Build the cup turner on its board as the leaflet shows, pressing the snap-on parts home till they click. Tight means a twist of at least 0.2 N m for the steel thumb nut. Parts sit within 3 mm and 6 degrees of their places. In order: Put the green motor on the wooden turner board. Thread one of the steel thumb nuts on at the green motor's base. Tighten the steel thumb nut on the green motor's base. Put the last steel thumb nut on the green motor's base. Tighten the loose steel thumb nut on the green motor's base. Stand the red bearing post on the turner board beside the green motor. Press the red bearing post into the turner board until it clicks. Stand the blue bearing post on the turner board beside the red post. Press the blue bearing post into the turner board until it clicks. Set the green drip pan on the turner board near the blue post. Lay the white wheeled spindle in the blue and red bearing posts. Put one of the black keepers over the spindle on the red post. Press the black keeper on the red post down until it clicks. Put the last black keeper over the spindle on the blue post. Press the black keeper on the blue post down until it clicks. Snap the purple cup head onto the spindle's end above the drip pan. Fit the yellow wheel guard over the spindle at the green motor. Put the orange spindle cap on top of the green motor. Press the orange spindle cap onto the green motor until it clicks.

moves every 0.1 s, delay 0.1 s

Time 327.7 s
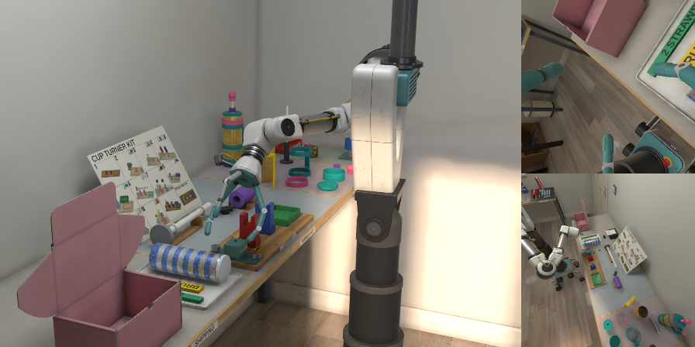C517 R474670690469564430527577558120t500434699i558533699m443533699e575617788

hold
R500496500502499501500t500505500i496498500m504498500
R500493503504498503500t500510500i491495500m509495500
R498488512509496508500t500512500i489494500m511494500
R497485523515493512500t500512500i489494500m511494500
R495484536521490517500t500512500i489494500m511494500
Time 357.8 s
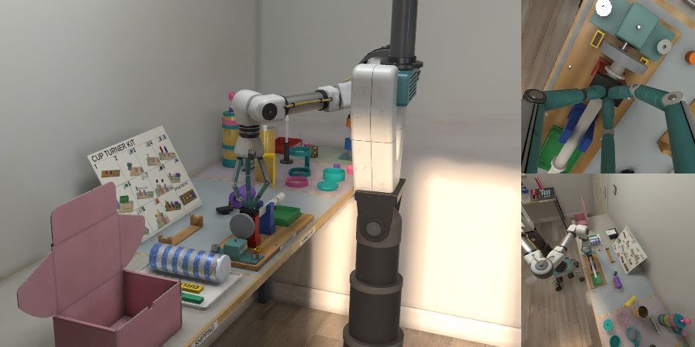C517 R488681766500600500409500540002t500490698i506503698m495503698e575603793

R500502498
R500504498
R501506498
R501510499
R501513499
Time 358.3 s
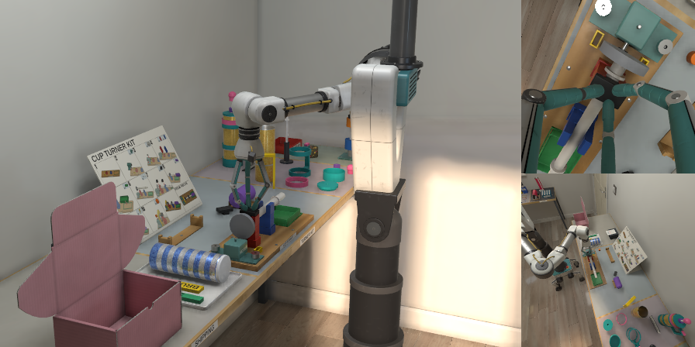C517 R488683766500600500409500540012t500487699i511506699m490506699e575604793

R501518499
R501522499
R501524499t500505499i493496498m507496498
R501526499t500511497i485492495m515492495
Rt500519493i476486489m524486489
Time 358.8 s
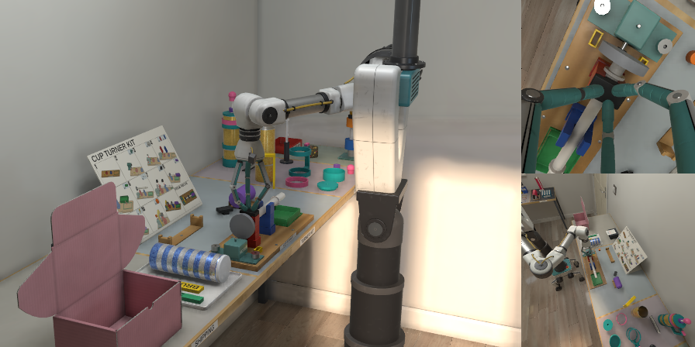C517 R488683766499600501408498540012t500487698i511506698m489506698e575604793

Rt500526490i471482484m529482484
Rt500521492i474485486m527485486
Rt500521493i473486487
Rt500522492i472485486m528485486
hold
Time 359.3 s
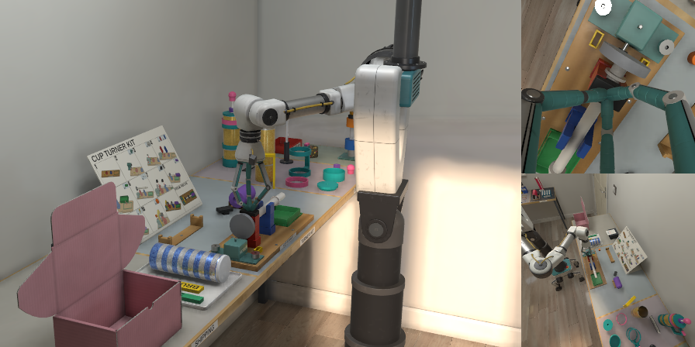C517 R488684766499600501408499540000t500494694i504501694m496501694e575605793

R500520499t500511497i483492493m517492493
R500516499t500492503i505505502m495504502
R500509499t500478505i521514505m479513505
R500499499t500474506i523515506m478515506
R501485499t500470507i523515506m477515506e501489503
R502472498t500473505i520513505m480513505
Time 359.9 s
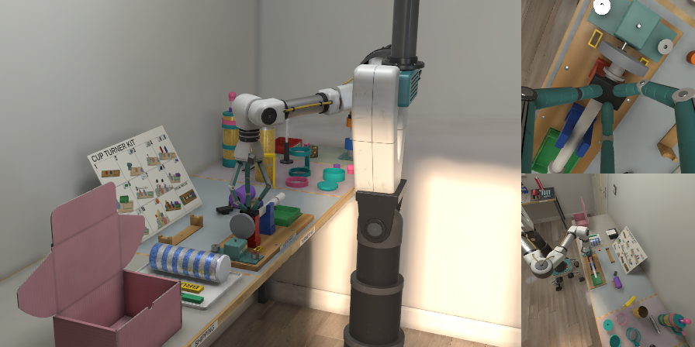C517 R487683766499600501408499540026t500479697i517510697m483509697e575604793

R501464498t500487502i507504501m491506501
R501462497t500503500i500499500m500500499
R501473498t500509499i496497499m504497499
Rt500509499
hold
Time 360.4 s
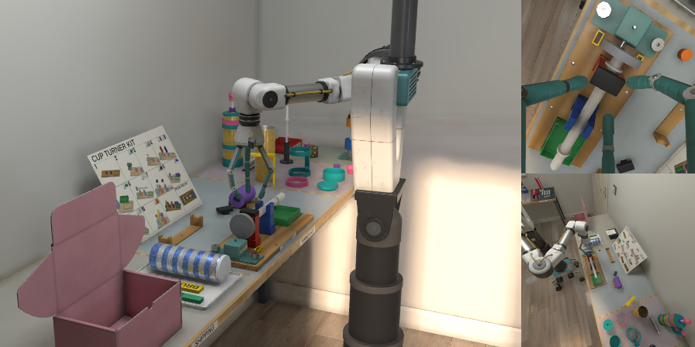C517 R488672766500600501409500540051t500467700i528516700m472516699e575600794

R501497498
hold
hold
B499498500
R500499499 B498492500
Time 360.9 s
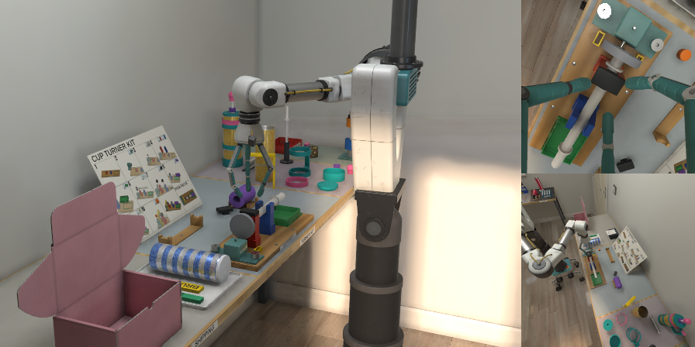C517 R488671766500600500409500540048t500470700i527515699m473515699e575599794

B496484500
B493474500
B491465500
B489458500
B487452500
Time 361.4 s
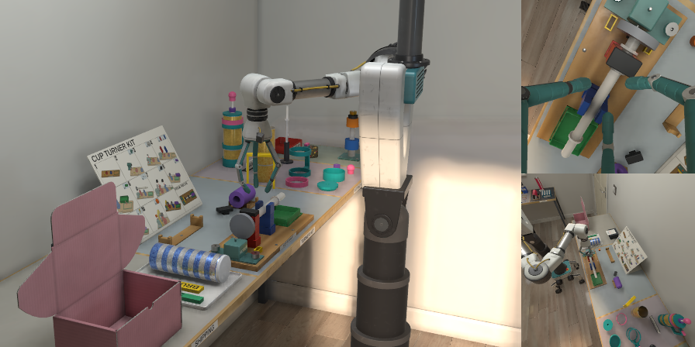C517 R495671776500600501409500540048t500470700i527515699m473515699e582599803

B485447500
B485443500
B484441500
B483439500
B483438500
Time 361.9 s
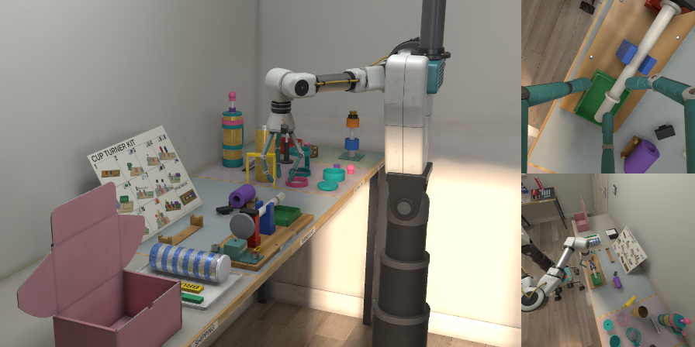C517 R512671803500600500409500540048t500470700i527515699m473515699e598599828

B483438500
B484440500
B485443500
B486447500
B487452500
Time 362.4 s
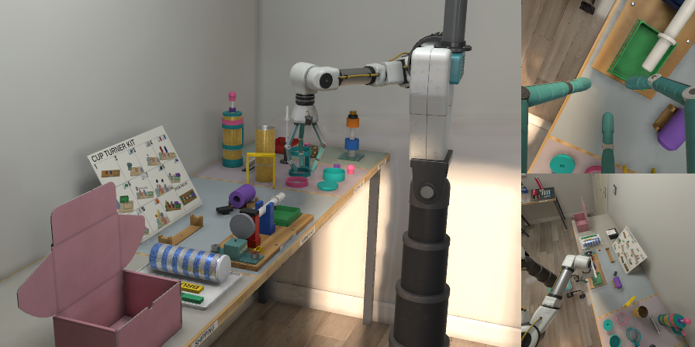C517 R531671831500600500409500540048t500470700i527515699m473515699e616599857

B489459500
B491467500
B493475500
B495483500
B498492500
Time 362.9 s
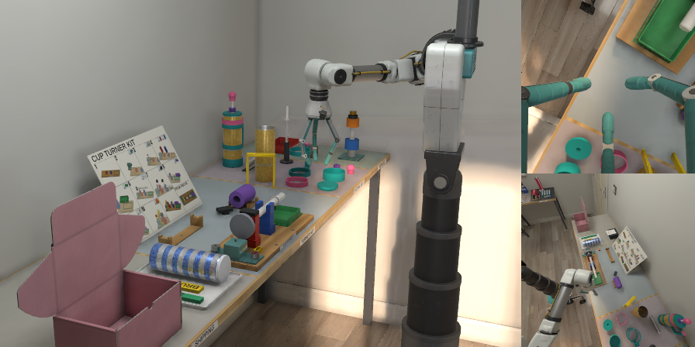C517 R542671847500600500409500540048t500470700i527515699m473515699e628600874

hold
hold
hold
hold
hold
